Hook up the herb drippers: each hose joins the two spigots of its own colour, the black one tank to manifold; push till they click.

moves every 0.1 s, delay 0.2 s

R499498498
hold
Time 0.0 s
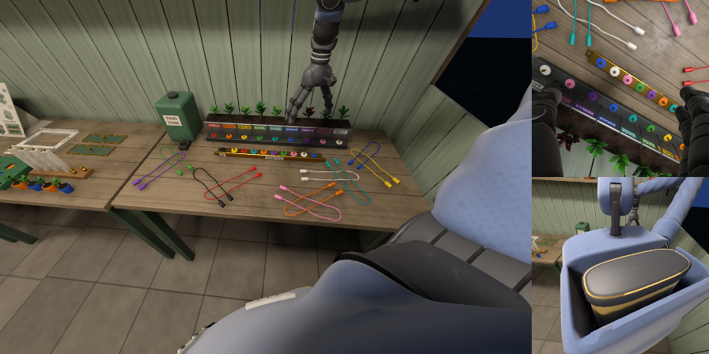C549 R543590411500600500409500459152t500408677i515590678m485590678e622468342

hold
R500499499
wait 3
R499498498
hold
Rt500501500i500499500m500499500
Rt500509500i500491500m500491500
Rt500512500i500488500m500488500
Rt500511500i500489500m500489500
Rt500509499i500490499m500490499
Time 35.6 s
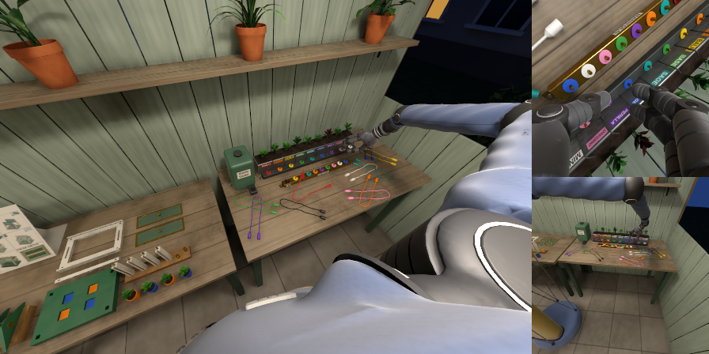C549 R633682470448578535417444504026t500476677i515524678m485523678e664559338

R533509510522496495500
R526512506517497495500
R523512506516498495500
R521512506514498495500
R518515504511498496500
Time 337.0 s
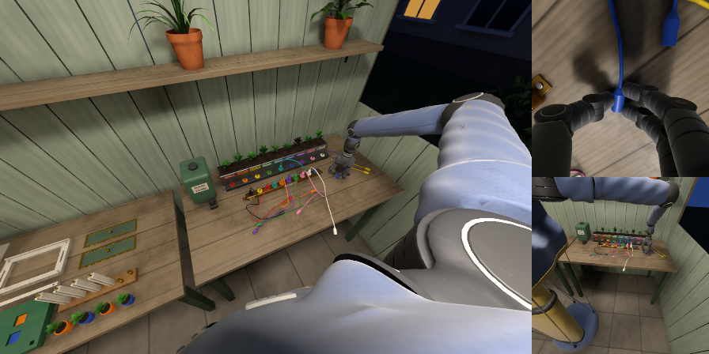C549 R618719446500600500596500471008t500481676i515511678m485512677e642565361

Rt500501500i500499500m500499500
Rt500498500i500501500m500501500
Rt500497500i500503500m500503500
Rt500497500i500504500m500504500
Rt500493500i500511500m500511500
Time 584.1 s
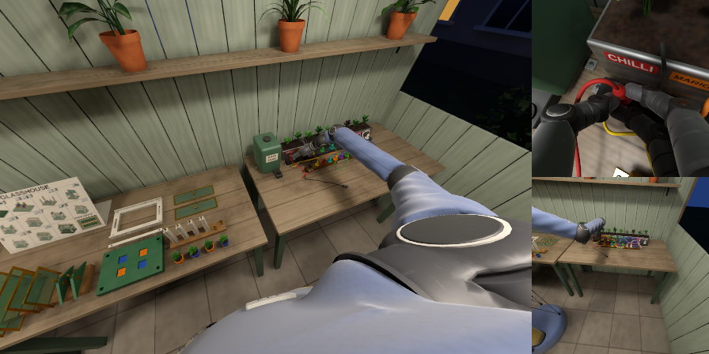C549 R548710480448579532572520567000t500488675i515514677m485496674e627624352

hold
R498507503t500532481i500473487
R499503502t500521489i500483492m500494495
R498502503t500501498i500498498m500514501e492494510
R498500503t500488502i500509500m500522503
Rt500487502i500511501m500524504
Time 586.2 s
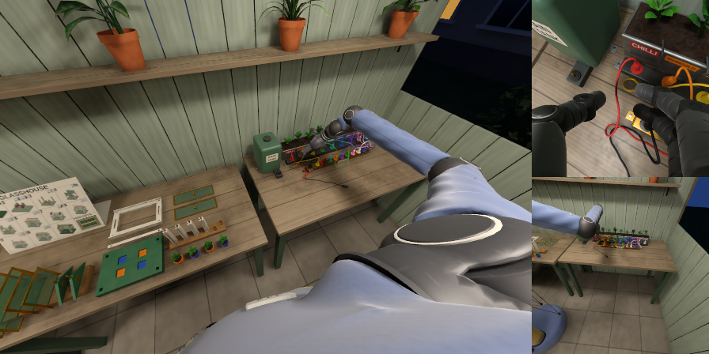C549 R562680458457587525566511574036t500470677i515528678m485529678e652601340

R564512463496485482500
R567517462495483482500
R567521463493483482500
R564524464492484483500
R555527469493486486500e504488499
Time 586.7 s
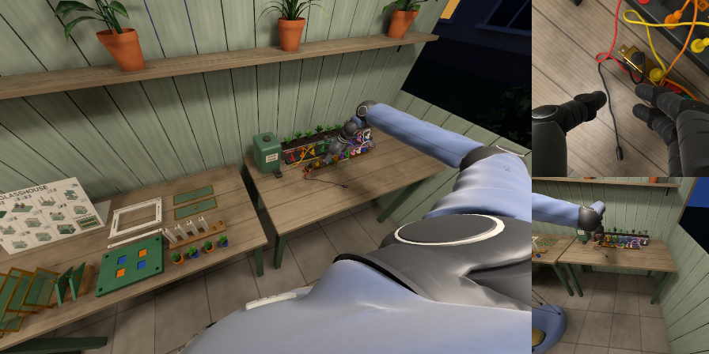C549 R595686439481598511546499589036t500470677i515528678m485528678e661588335

R545528474495490489500e503490500
R534527480497494493500
R523524485
R515517491
R509511494
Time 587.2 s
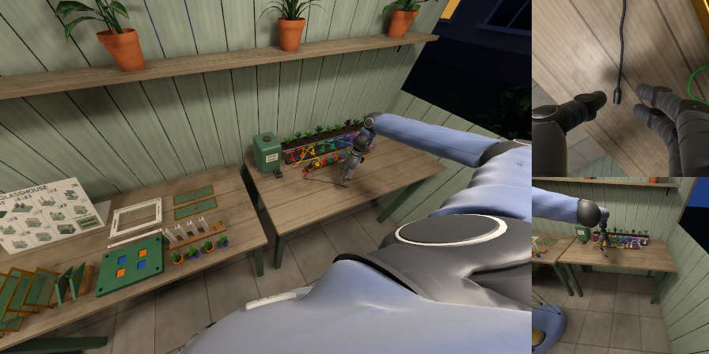C549 R620702425500600500527500596036t500470677i515528678m485528678e665583331

R503504496
hold
hold
hold
R499502499
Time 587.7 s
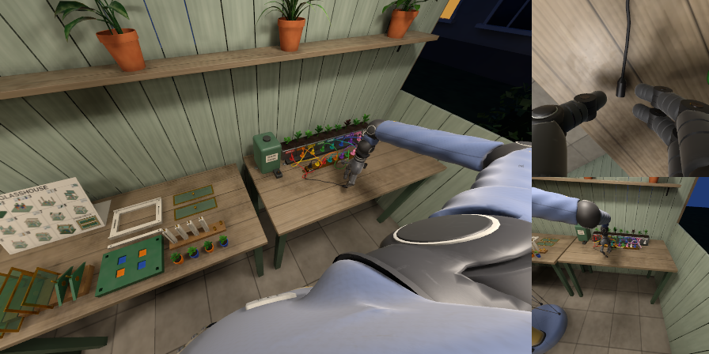C549 R624707423500600500528500596036t500470677i515528678m485528678e665583330

R499507500500501500500
R499513500500503500500
R499517500500504500500
R499518499500503500500
R499515499
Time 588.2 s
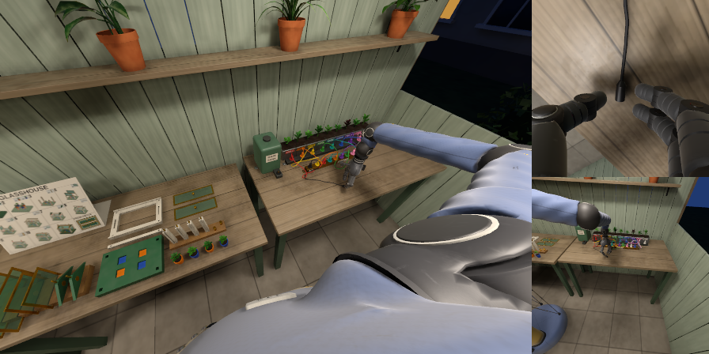C549 R624713424500600499531501595036t500470677i515528678m485528678e664587331

R499510498501501499500
R499504498
R499501499
Rt500505500i500496500m500495500
hold
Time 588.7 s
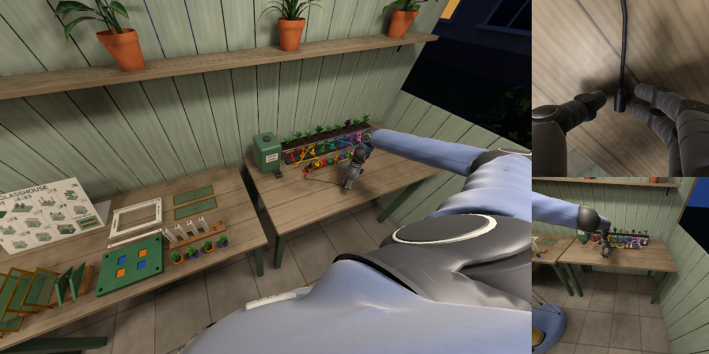C549 R624718424500600500533500594036t500470677i515528678m485528678e663590332

hold
Rt500505500i500496500m500495500
Rt500505500i500496501m500495500
Rt500506500
Rt500506499i500496500m500495500
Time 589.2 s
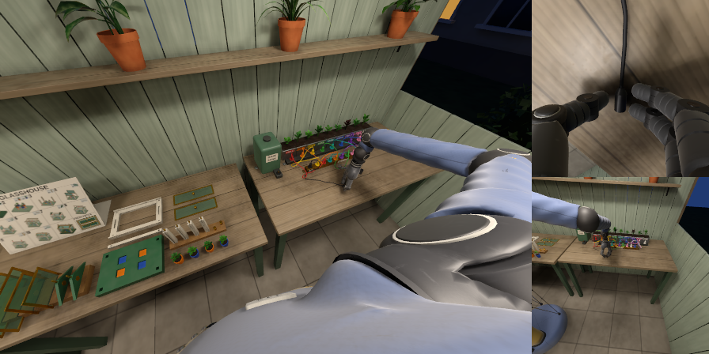C549 R624718424500600499533501594026t500474677i515523678m485521678e662590332

Rt500506500i500495500m500495500
R499501498500500500500t500505500i500495500m500495500
Rt500505500i500495500m500495500
Rt500505500i500495500m500495500
Rt500500499i500495500m500501500
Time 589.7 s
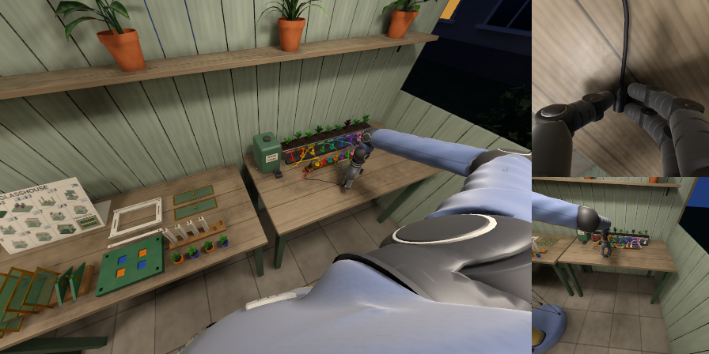C549 R624718424500600500533500594013t500481677i515518678m485515678e663590332

Ri500495500m500501500
Rt500506498i500497499m500495498
Rt500518493i500491496m500487495
Rt500528487i500484492m500479491
Rt500529486i500480491m500477490
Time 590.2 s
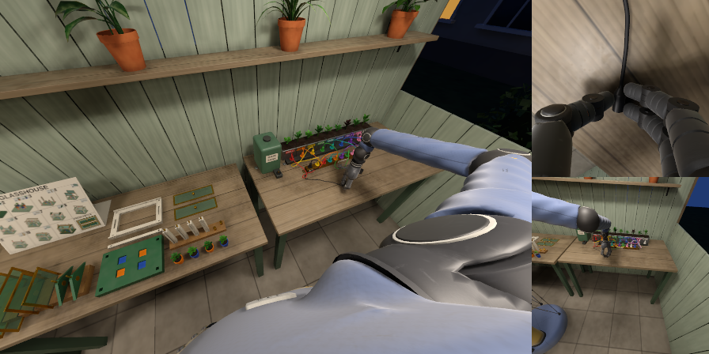C549 R624718424500600500533500594009t500482676i515514678m485514678e662590332

Ri500480491
Rm500478490
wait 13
R498494499
R496490500
R493489503500499500500t500525488i500482492m500479491
R490491504500497500500t500519491i500486494m500484493
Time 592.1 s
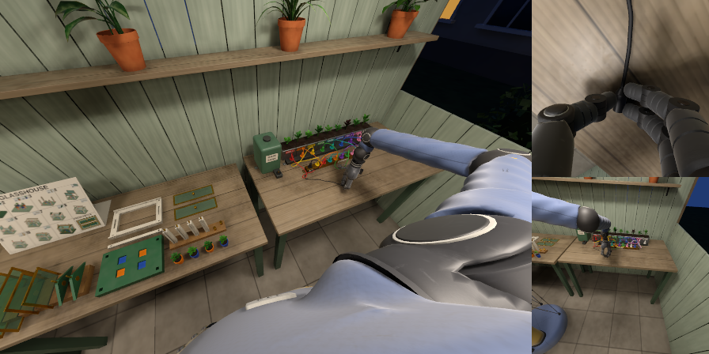C549 R623717424500600500533500594007t500484676i515514677m485514678e662589332

R491494503500487500500
R493497502500476500500
R493498502500466500500t500521491i500485494m500483493
R493498503500459501500t500523489i500483493m500481492
R493498503500456501500t500526487i500481491m500479490
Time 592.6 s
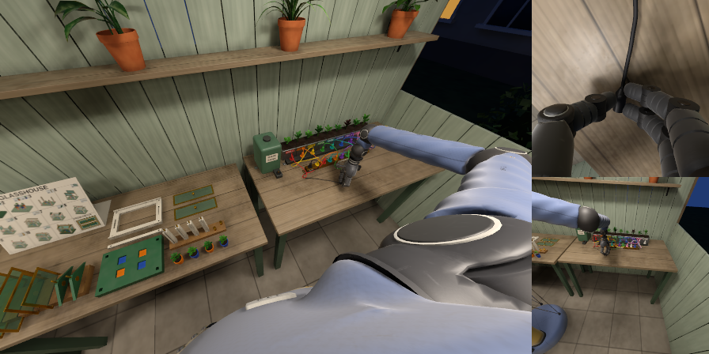C549 R619714426500600500507500600007t500484676i515514677m485514678e661590334

R493498503500456500500t500527486i500480491m500478490
R492498502500457500500
R493499502500461500500
R494500503500472500500
R494502502500484500500
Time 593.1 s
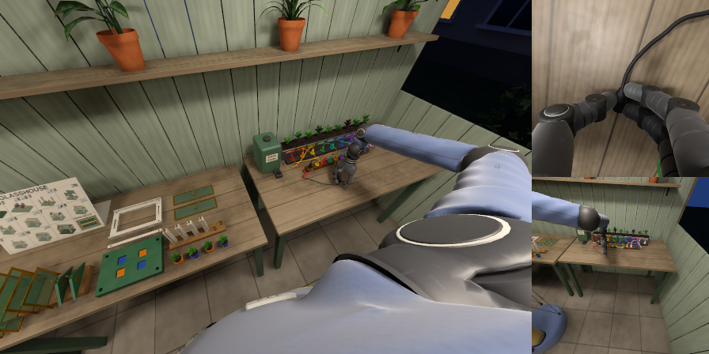C549 R615715428500600500432500573007t500484676i515514677m485514678e659590337

R495504501500493500500t500525488i500481492m500479491
R497505500t500519491i500486494m500484493
R498503499
hold
hold
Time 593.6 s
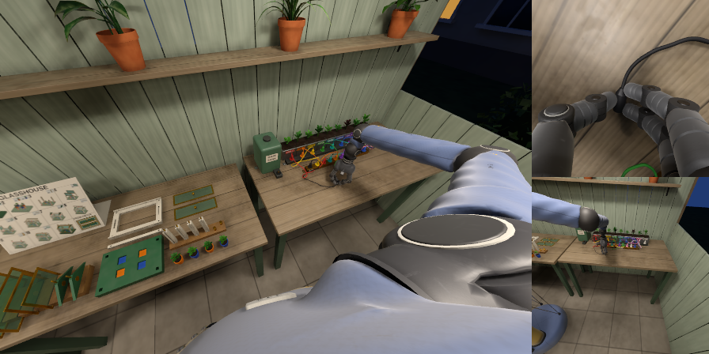C549 R613717430500600500417500556007t500484676i515514678m485514678e657592338

Ri500486494
Rt500511495i500493497m500491496
Rt500497499i500505499m500504499
Rt500488500i500513500m500513500
Rt500486501i500514501m500515501
Ri500512501m500512501
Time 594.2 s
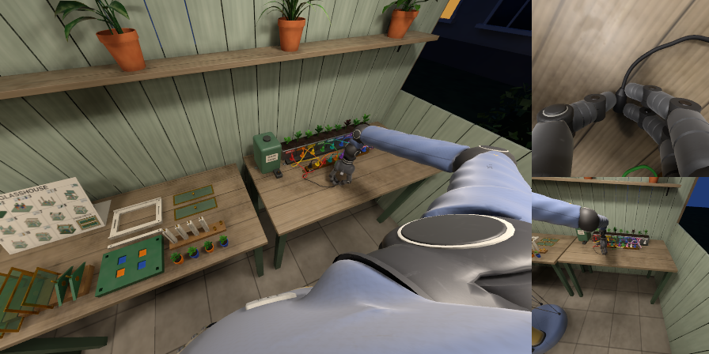C549 R613717430500600500417500556015t500481675i515518677m485517677e657592338

Rt500495501i500505501m500505501
Rt500499500i500501500m500501500
hold
hold
hold
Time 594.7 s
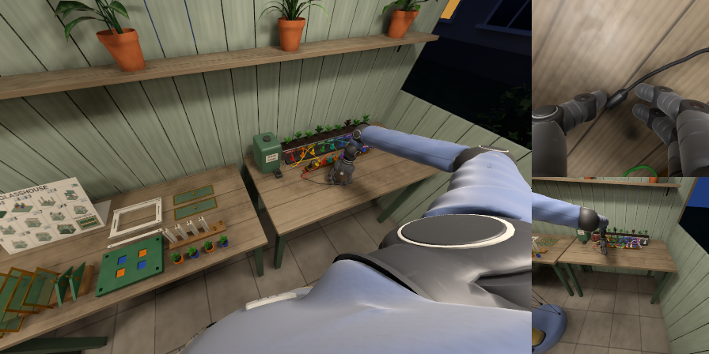C549 R613717430500600500417500556036t500470677i515529678m485528678e657592338

hold
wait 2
R500497499
R500493499
R499488499
R499480498
